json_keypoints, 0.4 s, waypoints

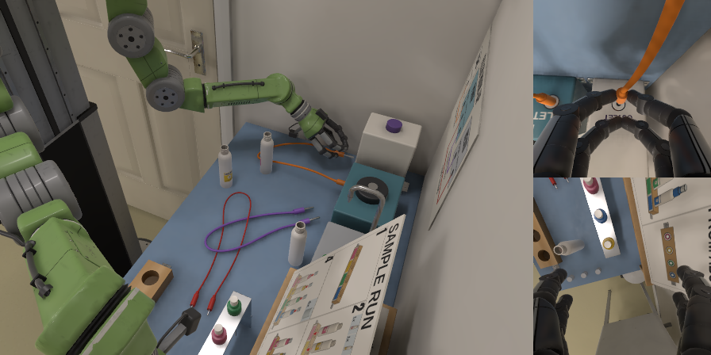R 539 -416 277, 5 3 -100, 97 -22 4, 126, tips 18 -74 147, 18 74 147, -18 74 147, -18 -74 147. L 552 417 69, 79 7 -61, -9 100 0, 9, tips 18 12 146, 18 -13 146, -18 -5 145, -18 5 145. Base. Camera 710 -512 867, -27 65 -71, 91 41 3
{"right": {"points": [532.5, -420.4, 396.4, 467.4, -400.5, 273.5, 609.8, -432.5, 279.7], "thumb": [18.4, -73.9, 146.7], "index": [18.4, 73.7, 146.7], "middle": [-18.4, 73.7, 146.7], "ring": [-18.4, -73.7, 146.7]}, "left": {"points": [457.8, 408.7, 142.8, 551.0, 431.7, 69.3, 553.6, 403.1, 69.3], "thumb": [18.4, 11.8, 146.1], "index": [18.4, -12.9, 146.4], "middle": [-18.4, -5.1, 145.1], "ring": [-18.4, 5.1, 144.7]}, "base": [0.0, 0.0, 0.000]}

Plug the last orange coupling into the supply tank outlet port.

{"right": {"points": [532.6, -420.4, 396.3, 467.5, -400.5, 273.4, 609.9, -432.6, 279.7], "index": [18.4, 73.6, 146.7], "middle": [-18.4, 73.6, 146.7], "ring": [-18.4, -73.6, 146.7]}, "left": {"points": [467.4, 411.8, 145.5, 560.2, 428.2, 70.6, 561.6, 408.3, 70.5], "thumb": [18.4, -3.2, 139.4], "index": [18.4, 10.1, 135.7], "middle": [-18.4, 14.3, 134.7], "ring": [-18.4, -13.4, 134.5]}, "base": [0.1, 0.0, 0.000]}
